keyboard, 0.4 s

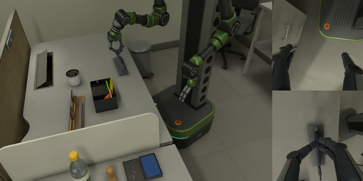R -162 813 1353, 6 100 8, 96 -8 28, 0, tips 0 -9 145, 12 8 147, -12 8 147. L 297 1044 1142, -14 98 -10, 79 17 59, 126, tips 0 75 145, 12 -74 147, -12 -74 147. Base. Camera 1649, -3 65 76, 100 5 0

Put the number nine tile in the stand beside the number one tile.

R> f6 x1
